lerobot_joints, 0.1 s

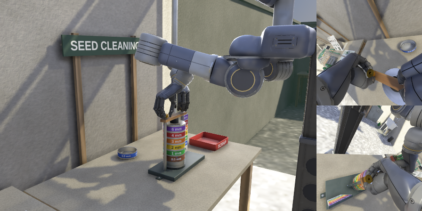R joints 29 87 -82 72 122 -97 -89, 451 -90 279, 0 1 -100, -72 69 0, 22, tips 14 27 124, 21 64 125, 4 65 125, -13 60 122, -28 62 109. L joints 11 105 -99 100 76 -103 131, 455 62 279, -1 0 -100, -70 -72 1, 21, tips 16 -28 124, 22 -64 126, 4 -63 125, -12 -57 122, -28 -60 109. Torso joints 611. Base. Camera -150 999 561, 55 -81 -21, -83 -56 0
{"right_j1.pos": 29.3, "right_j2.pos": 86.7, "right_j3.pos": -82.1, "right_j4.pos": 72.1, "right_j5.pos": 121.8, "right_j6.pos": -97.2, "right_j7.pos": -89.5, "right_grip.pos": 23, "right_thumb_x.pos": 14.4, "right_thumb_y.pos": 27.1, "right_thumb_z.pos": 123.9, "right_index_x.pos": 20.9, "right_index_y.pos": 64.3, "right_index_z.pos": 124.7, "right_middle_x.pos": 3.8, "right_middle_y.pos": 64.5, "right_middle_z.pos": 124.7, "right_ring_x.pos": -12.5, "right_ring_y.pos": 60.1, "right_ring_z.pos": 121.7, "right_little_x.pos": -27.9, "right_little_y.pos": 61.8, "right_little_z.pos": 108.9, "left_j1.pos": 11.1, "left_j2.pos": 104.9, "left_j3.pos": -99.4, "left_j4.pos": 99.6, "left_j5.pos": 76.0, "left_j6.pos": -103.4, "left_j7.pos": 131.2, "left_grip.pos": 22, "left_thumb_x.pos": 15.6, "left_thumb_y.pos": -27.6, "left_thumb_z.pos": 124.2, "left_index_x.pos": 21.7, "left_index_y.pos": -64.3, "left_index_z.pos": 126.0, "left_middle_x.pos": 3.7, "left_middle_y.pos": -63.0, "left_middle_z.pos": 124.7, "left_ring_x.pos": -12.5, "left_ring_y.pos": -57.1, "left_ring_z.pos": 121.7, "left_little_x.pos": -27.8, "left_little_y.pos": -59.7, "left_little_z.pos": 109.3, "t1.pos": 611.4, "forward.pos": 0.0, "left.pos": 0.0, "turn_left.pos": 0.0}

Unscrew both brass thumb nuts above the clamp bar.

{"right_j1.pos": 24.5, "right_j2.pos": 87.7, "right_j3.pos": -82.6, "right_j4.pos": 67.3, "right_j5.pos": 121.7, "right_j6.pos": -104.7, "right_j7.pos": -100.2, "right_grip.pos": 8, "right_thumb_x.pos": 14.4, "right_thumb_y.pos": 30.2, "right_thumb_z.pos": 123.4, "right_index_x.pos": 20.9, "right_index_y.pos": 63.3, "right_index_z.pos": 124.3, "right_middle_x.pos": 3.8, "right_middle_y.pos": 64.0, "right_middle_z.pos": 124.2, "right_ring_x.pos": -12.6, "right_ring_y.pos": 60.8, "right_ring_z.pos": 121.7, "right_little_x.pos": -27.8, "right_little_y.pos": 62.7, "right_little_z.pos": 108.9, "left_j1.pos": 6.2, "left_j2.pos": 107.9, "left_j3.pos": -104.0, "left_j4.pos": 93.2, "left_j5.pos": 84.6, "left_j6.pos": -105.2, "left_j7.pos": 141.3, "left_grip.pos": 7, "left_thumb_x.pos": 16.6, "left_thumb_y.pos": -30.6, "left_thumb_z.pos": 123.7, "left_index_x.pos": 21.2, "left_index_y.pos": -61.3, "left_index_z.pos": 124.9, "left_middle_x.pos": 3.7, "left_middle_y.pos": -63.1, "left_middle_z.pos": 124.7, "left_ring_x.pos": -12.5, "left_ring_y.pos": -57.1, "left_ring_z.pos": 121.7, "left_little_x.pos": -27.8, "left_little_y.pos": -60.4, "left_little_z.pos": 109.3, "t1.pos": 609.9, "forward.pos": 0.0, "left.pos": -0.1, "turn_left.pos": 0.0}
